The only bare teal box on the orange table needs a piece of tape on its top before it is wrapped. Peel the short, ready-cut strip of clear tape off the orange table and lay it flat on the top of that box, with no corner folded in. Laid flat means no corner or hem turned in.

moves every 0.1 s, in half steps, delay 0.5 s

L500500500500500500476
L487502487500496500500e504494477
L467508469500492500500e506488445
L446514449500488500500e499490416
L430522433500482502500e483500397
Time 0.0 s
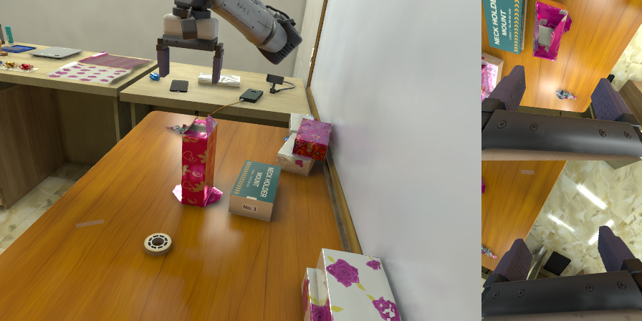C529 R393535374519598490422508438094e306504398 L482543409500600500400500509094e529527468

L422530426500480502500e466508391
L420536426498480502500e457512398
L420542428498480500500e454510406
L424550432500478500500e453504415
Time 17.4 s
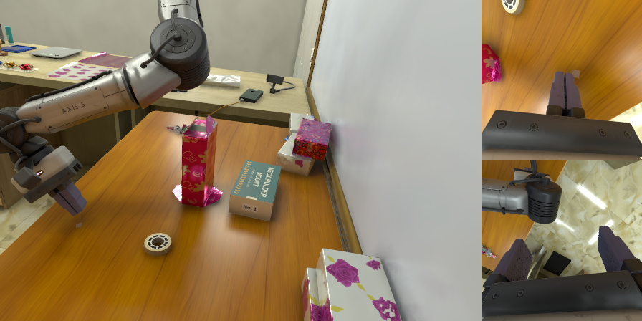C529 R393535374519598490422508438094e306504398 L436600370563577491424559472001e476531401

L496496498
L496498500
L496498500
L496498500
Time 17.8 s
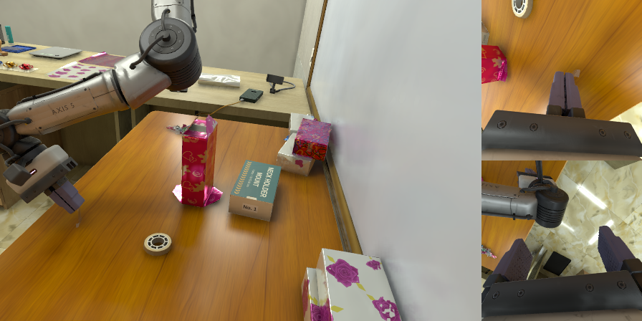C529 R393535374519598490422509438094e306504398 L436600370566574490427562472001e474531401

L498496500
L498496498
L498496498
L496496500
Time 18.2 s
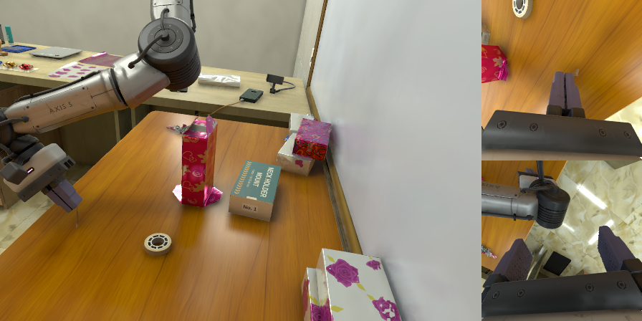C529 R393535374519598490422509438094e306504398 L435599370566574490426562472001e474531400

L496496500
hold
L498498498
L496496498
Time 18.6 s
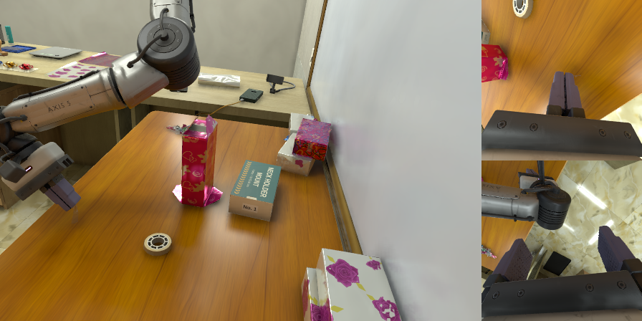C529 R393535374519598490422509438094e306504398 L434598369566574490426562472001e474531400

hold
L496496500e497492494
L498496500
L496496498
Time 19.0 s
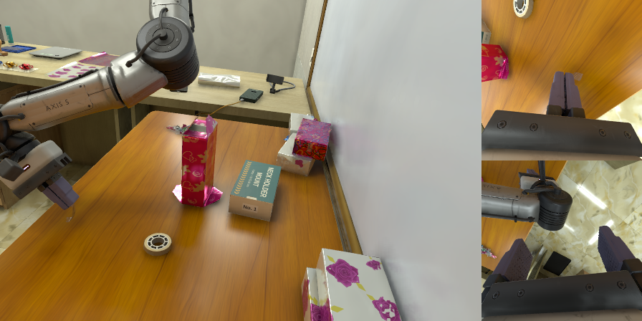C529 R393535374519598490422509438094e306504398 L433597369566574490426562472001e473531400

hold
L498498500
hold
hold
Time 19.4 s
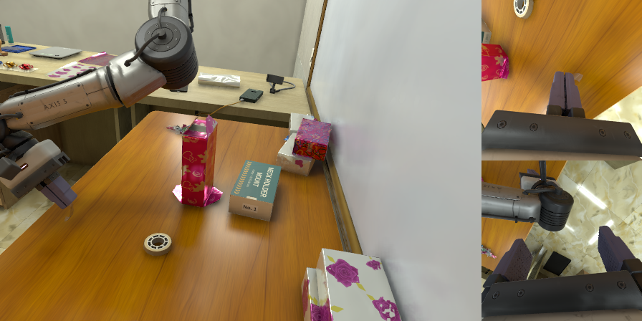C529 R393535374519598490422509438094e306504398 L433597369566574490426562472001e473530399

hold
hold
hold
hold
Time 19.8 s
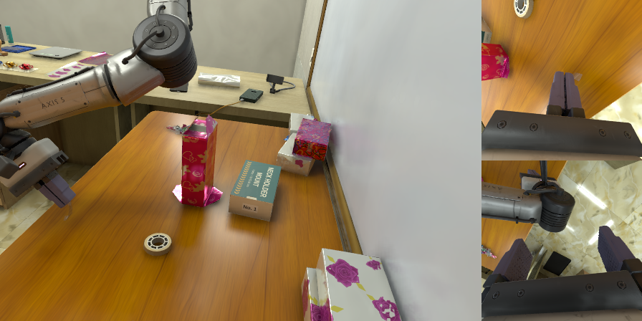C529 R393535374519598490422509438094e306503398 L432596369566574490426562472001e472529399

hold
hold
hold
hold
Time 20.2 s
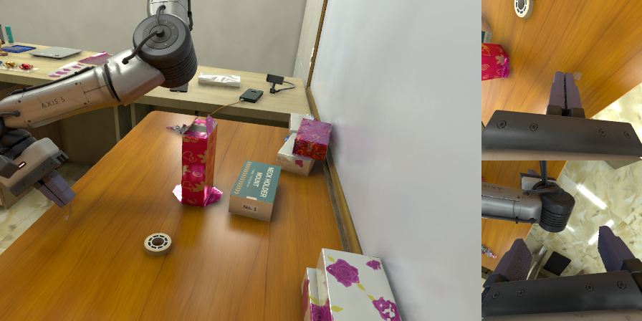C529 R393535374519598490422509438094e306503398 L432596369566574490426562472001e472529399

hold
hold
hold
hold
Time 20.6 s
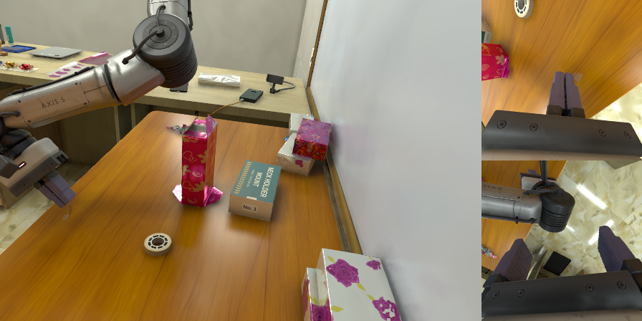C529 R393535374519598490422509438094e306503398 L432596369566574490426562472001e472529399

hold
hold
hold
hold
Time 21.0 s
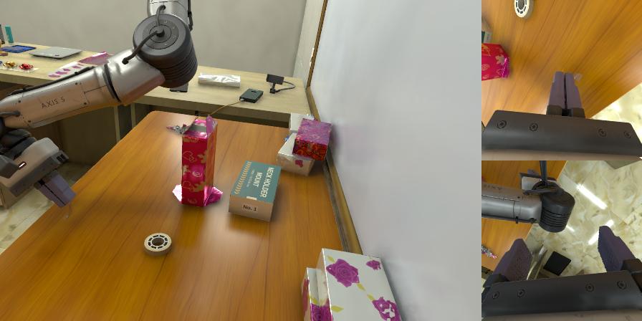C529 R393535374519598490422509438094e306503398 L432596369566574490426562472001e472529399

hold
hold
hold
hold
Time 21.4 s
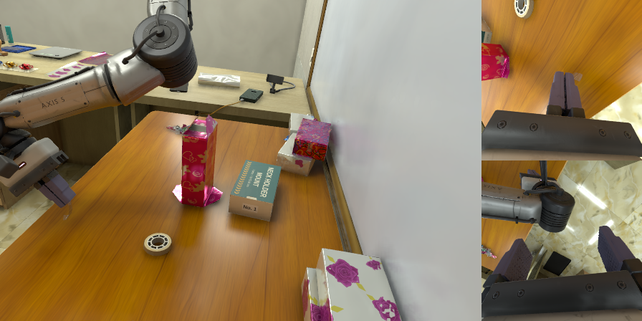C529 R393535374519598490422509438094e306503398 L432596369566574490426562472001e472529399

hold
hold
hold
hold
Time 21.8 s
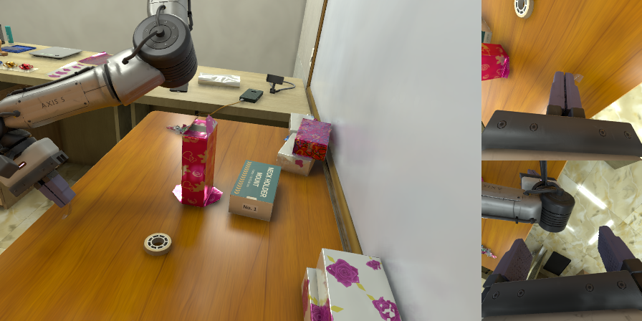C529 R393535374519598490422509438094e306503398 L432596369566574490426562472001e472529399

hold
hold
hold
hold
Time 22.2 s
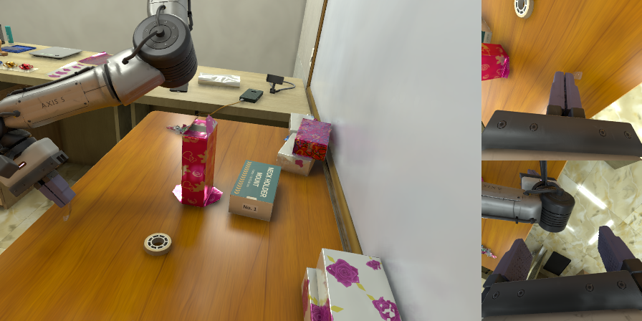C529 R393535374519598490422509438094e306503398 L432596369566574490426562472001e472529399

hold
hold
hold
hold
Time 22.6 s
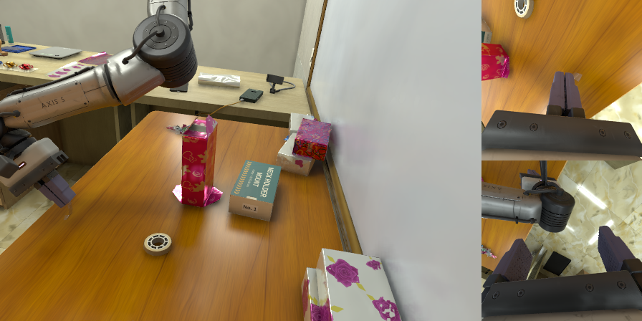C529 R393535374519598490422509438094e306503398 L432596369566574490426562472001e472529399

hold
hold
hold
hold
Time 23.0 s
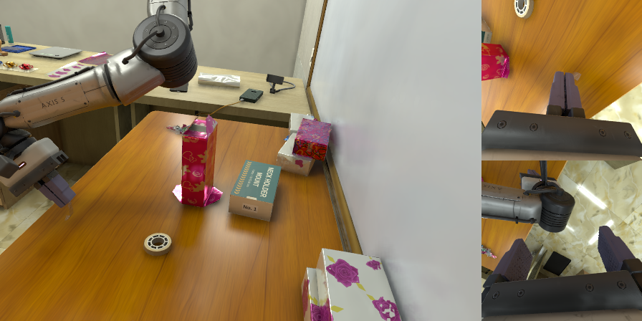C529 R393535374519598490422509438094e306503398 L432596369566574490426562472001e472529399

hold
hold
hold
hold
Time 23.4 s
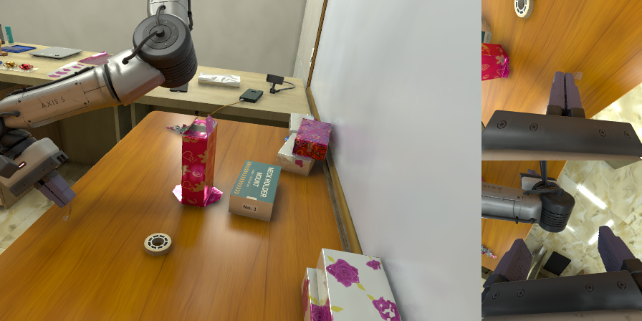C529 R393535374519598490422509438094e306503398 L432596369566574490426562472001e472529399

hold
hold
hold
hold
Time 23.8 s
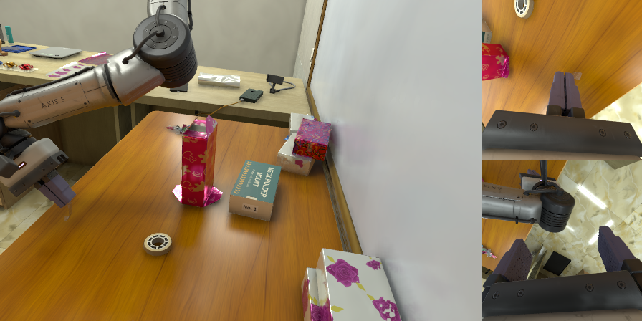C529 R393535374519598490422509438094e306503398 L432596369566574490426562472001e472529399

hold
hold
hold
hold
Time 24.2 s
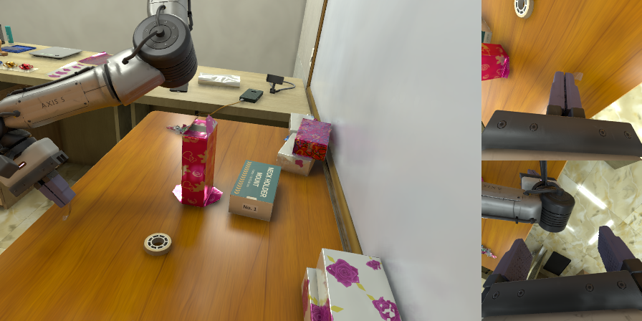C529 R393535374519598490422509438094e306503398 L432596369566574490426562472001e472529399

hold
hold
hold
hold
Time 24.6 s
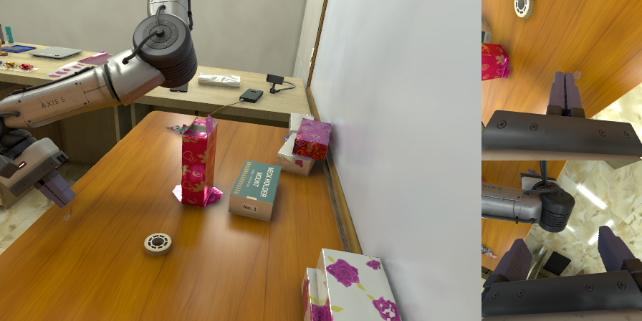C529 R393535374519598490422509438094e306503398 L432596369566574490426562472001e472529399

hold
hold
hold
hold
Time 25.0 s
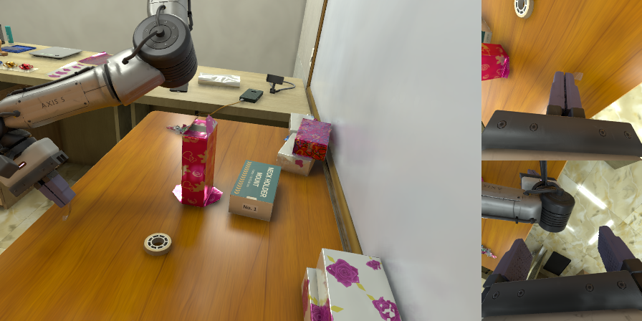C529 R393535374519598490422509438094e306503398 L432596369566574490426562472001e472529399

hold
hold
hold
hold
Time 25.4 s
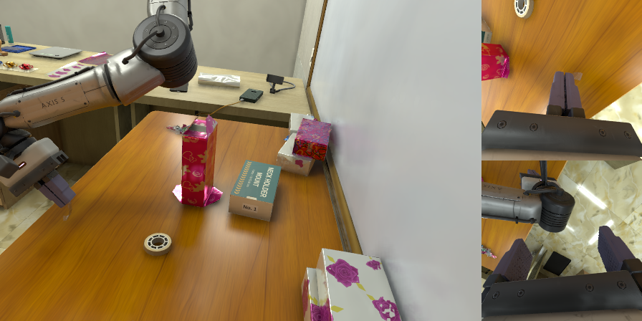C529 R393535374519598490422509438094e306503398 L432596369566574490426562472001e472529399

hold
hold
hold
hold
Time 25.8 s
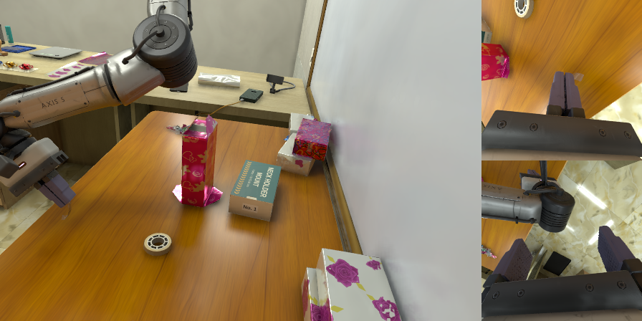C529 R393535374519598490422509438094e306503398 L432596369566574490426562472001e472529399

hold
hold
hold
hold
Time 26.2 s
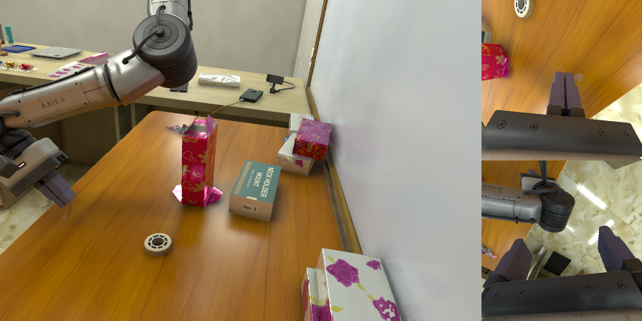C529 R393535374519598490422509438094e306503398 L432596369566574490426562472001e472529399

hold
hold
hold
hold
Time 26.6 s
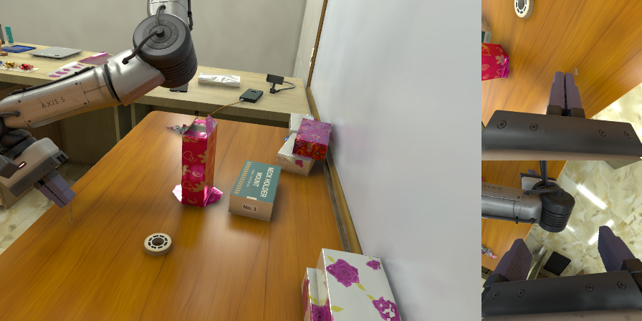C529 R393535374519598490422509438094e306503398 L432596369566574490426562472001e472529399

hold
hold
hold
hold
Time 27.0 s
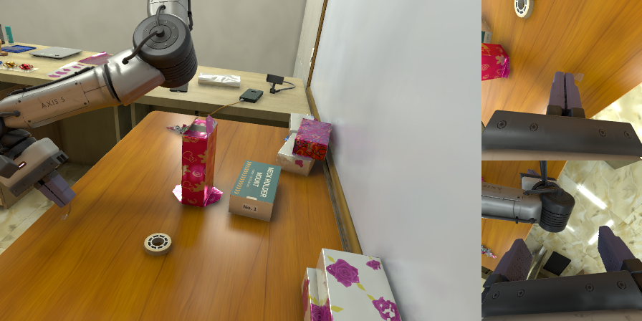C529 R393535374519598490422509438094e306503398 L432596369566574490426562472001e472529399

hold
hold
hold
hold
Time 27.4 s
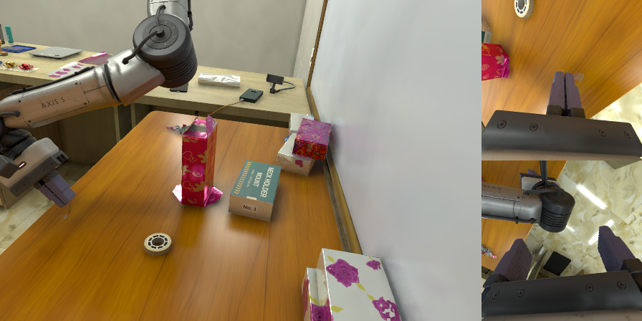C529 R393535374519598490422509438094e306503398 L432596369566574490426562472001e472529399

hold
hold
hold
hold
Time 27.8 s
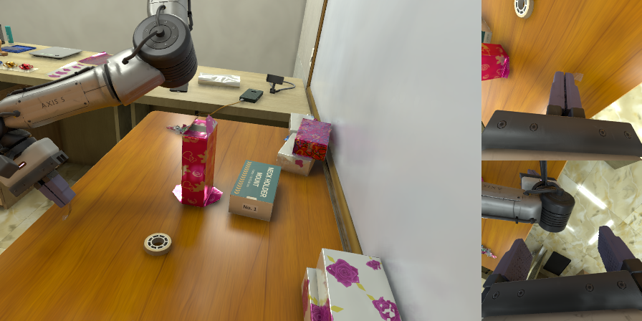C529 R393535374519598490422509438094e306503398 L432596369566574490426562472001e472529399

hold
hold
hold
hold
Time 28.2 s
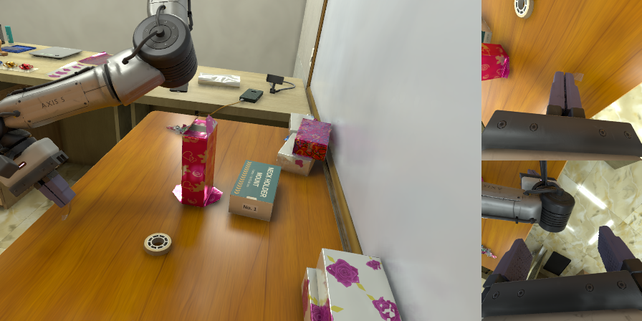C529 R393535374519598490422509438094e306503398 L432596369566574490426562472001e472529399

hold
hold
hold
hold
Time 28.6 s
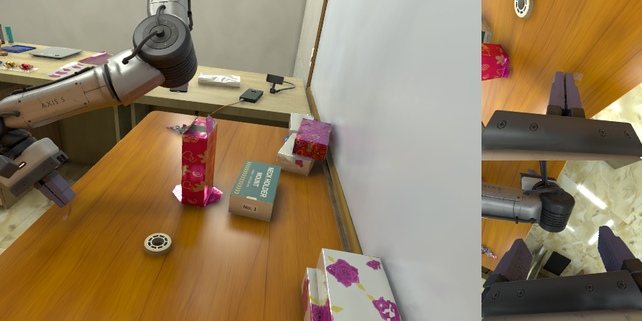C529 R393535374519598490422509438094e306503398 L432596369566574490426562472001e472529399

hold
hold
hold
hold
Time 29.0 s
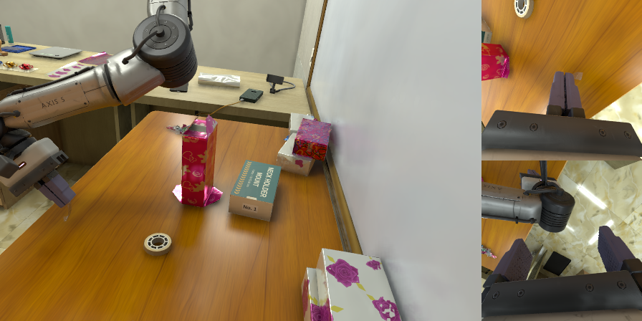C529 R393535374519598490422509438094e306503398 L432596369566574490426562472001e472529399

hold
hold
hold
hold
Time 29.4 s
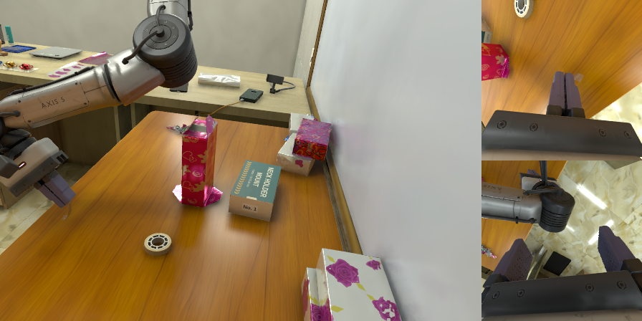C529 R393535374519598490422509438094e306503398 L432596369566574490426562472001e472529399

hold
hold
L519492490
L542484477500502500500
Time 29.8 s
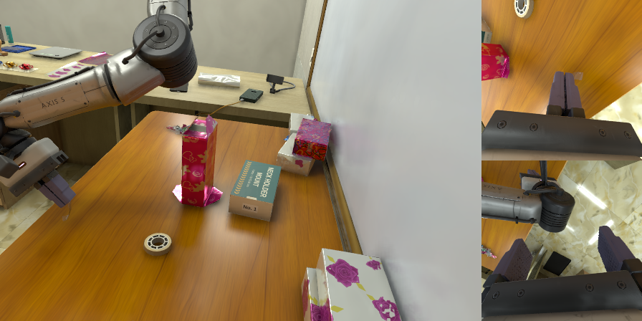C529 R393535374519598490422509438094e306503398 L432596369566574490426562472001e472529399

L566464461494508501500
L577446453490514503500
L582432455487518505500
L578424461485520506500e597436502
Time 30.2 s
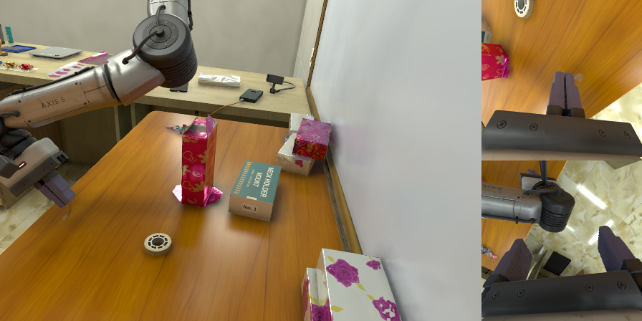C529 R393535374519598490422509438094e306503398 L432596369566574490426562472001e472529399

L577420468485520506500e597432508
L578420474489520507500e596432518
L581424483499516512500e598432532
L584426493510512515500
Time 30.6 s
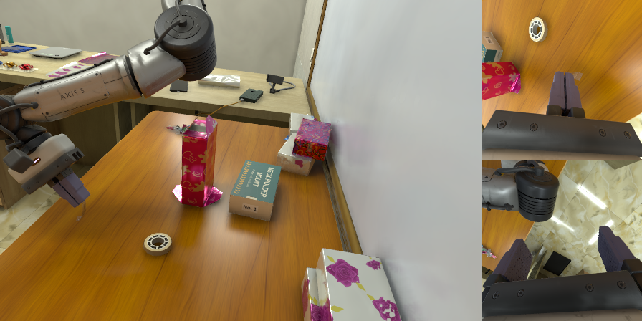C529 R393535374519598490422509438094e306503398 L444589362565575484424560474001e484523398

L587432503514510519500
L590440512516510518500
L595448524516508518500
L596458534516508518500
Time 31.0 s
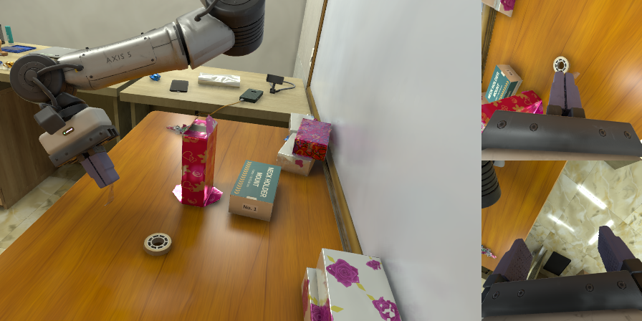C529 R393535374519598490422509438094e306504398 L462571355556576466417552481001e510506402

L595470546516510518500
L595480556516510518500
L590494569516510518500
L585508577516510518500
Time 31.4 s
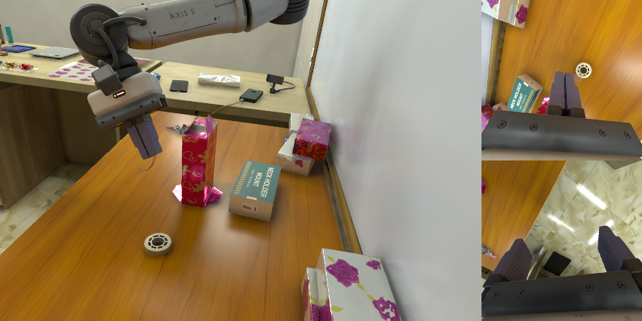C529 R393535374519598490422509438094e306504398 L479558355544584470411544491001e525496411

L573522583516510518500
L566534587516510518500
L554548589516510518500
L546558590516510518500
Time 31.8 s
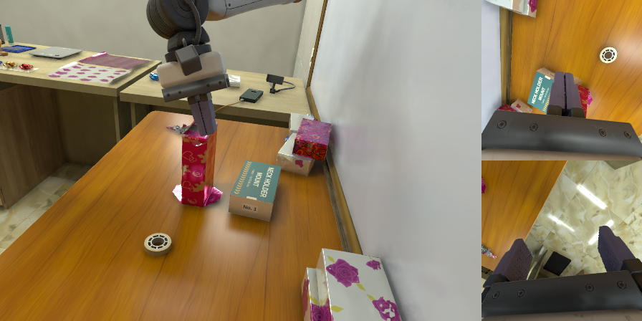C529 R393535374519598490422509438094e306504398 L499551364531593478405532502000e540484430

L533572583516510520500
L522582572516508518500
L512584555511506511500
L506580538505502506500
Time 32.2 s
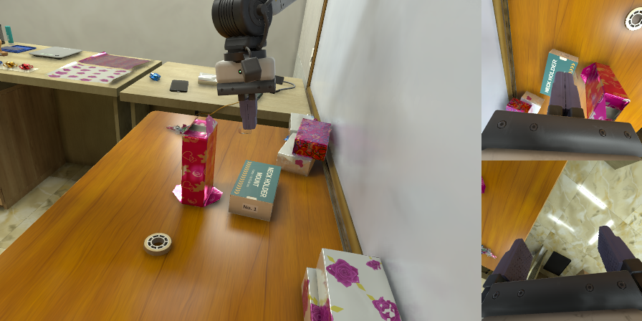C529 R393535374519598490422509438094e306504398 L515555381516598487402518512000e548475449

L502566522
L501550510
L500528504
hold
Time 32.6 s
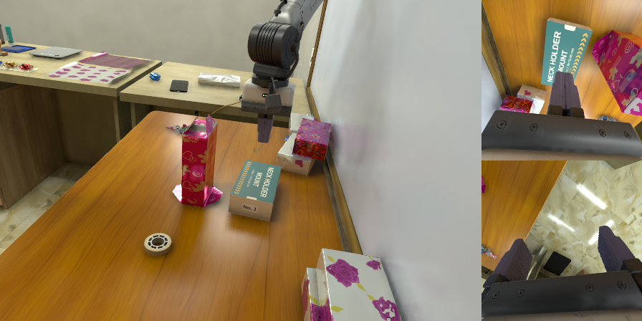C529 R393535374519598490422509438094e306504398 L523570399502600498402503520000e549472457

hold
hold
hold
L500506500
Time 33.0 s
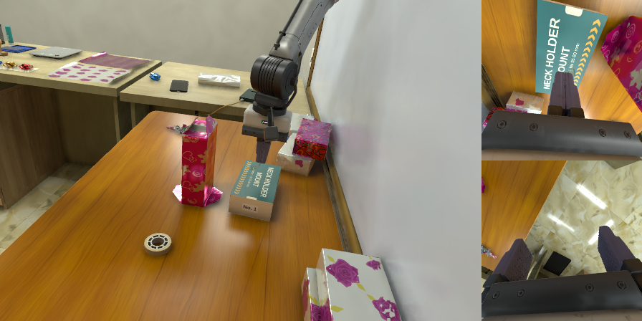C529 R393535374519598490422508438094e306504398 L523584404500600500402500521000e548477453

L498514502
L498518504
L498516502
L500512500
L502510500
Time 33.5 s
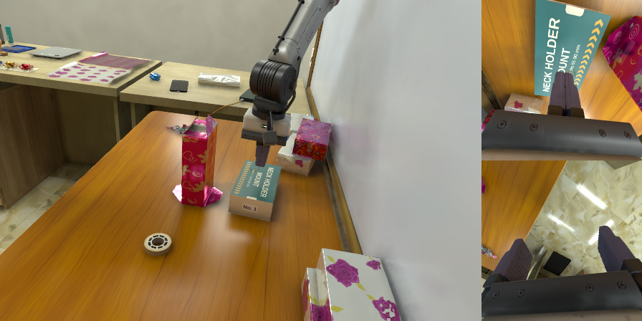C529 R393535374519598490422509438094e306504398 L523585404500600500402500521000e548478452

L504508500
L506508499
L508508499
L508506501
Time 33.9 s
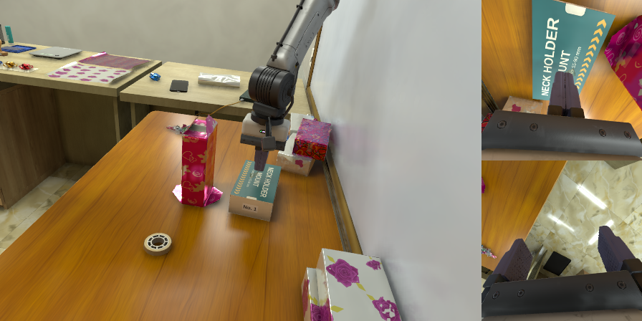C529 R393535374519598490422509438094e306504398 L523589405500600500402500521000e548479451

L506504501
hold
hold
hold
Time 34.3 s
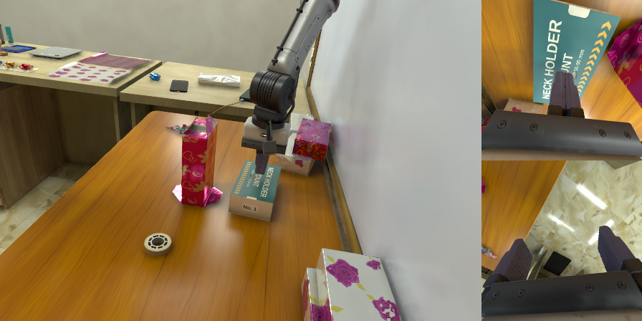C529 R393535374519598490422509438094e306504398 L524590405500600500402500521000e547480451

L502504500
L506508499
L508510499
L508510499
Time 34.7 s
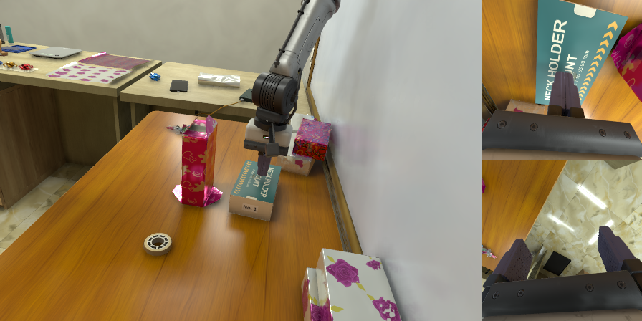C529 R393535374519598490422509438094e306504398 L525591405500600500402500521000e547481451

L506510501
L504508502
L504508500
L506506499
L506506499e499496492
